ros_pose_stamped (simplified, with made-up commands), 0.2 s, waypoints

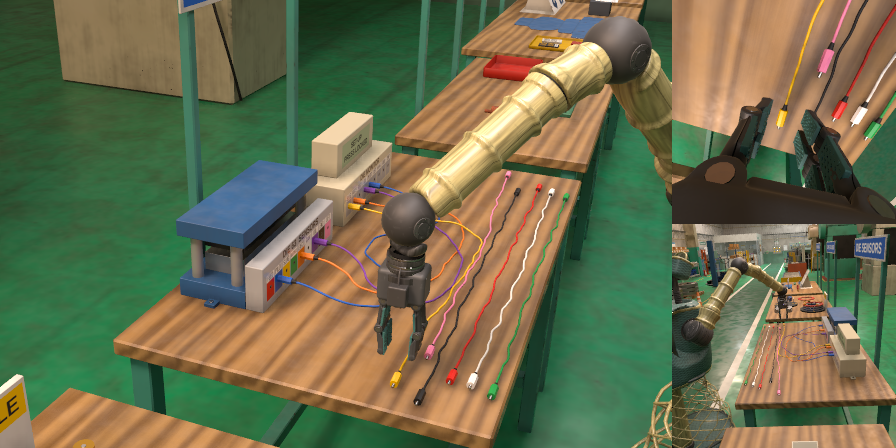R 861 -47 926, 1 0 -100, -78 63 0, 40. Base. Camera 1402 1054 1715, -32 -85 -42, -94 35 2
pose: {position: {x: 0.8608, y: -0.0473, z: 0.9261}, orientation: {x: -0.430, y: 0.903, z: 0.000, w: 0.004}}
gripper: {position: 0.0405}
base: {forward: 0.0000, left: 0.0000, turn_left: 0.000}

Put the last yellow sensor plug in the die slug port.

pose: {position: {x: 0.8610, y: -0.0475, z: 0.9213}, orientation: {x: -0.430, y: 0.903, z: 0.000, w: 0.004}}
gripper: {position: 0.0285}
base: {forward: 0.0001, left: 0.0000, turn_left: 0.001}
